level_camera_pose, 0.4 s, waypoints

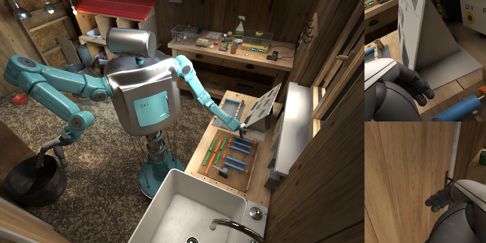R -515 632 374, -13 76 -63, -98 0 21, 96, tips 15 -12 123, 21 106 124, 4 106 125. L 418 1069 879, 29 94 -18, -44 -4 -90, 30, tips 15 -24 124, 24 -69 126, 6 -69 125. Base. Camera 1139, -2 72 69, 100 2 0
R371658344487576437402500521096t500500500i500500500m500500500 L604767470529594482456496410030t500500500i500500500m500500500 B500500500

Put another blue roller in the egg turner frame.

L607777468530594481456496410030t499501500
